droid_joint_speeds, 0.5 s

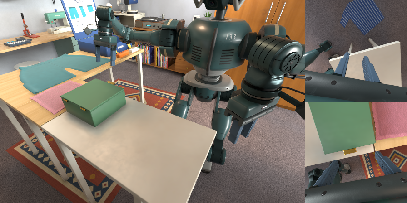R joints 109 110 -77 124 96 -107 25, 268 -479 196, 22 -4 -97, -18 -98 0, 90. L joints 98 26 -83 78 -84 102 -77, 525 125 172, 0 0 -100, 77 -64 0, 33. Torso joints 257. Base. Camera 873 34 482, -75 -32 -58, -39 92 -1

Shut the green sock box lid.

[-0.01, -0.01, 0.02, -0.01, 0.00, -0.01, 0.00, 0.18, 0.00, 0.00, 0.00, 0.00, 0.00, 0.00, 0.00, 0.70, 0.002, 0.000, 0.000, 0.000]
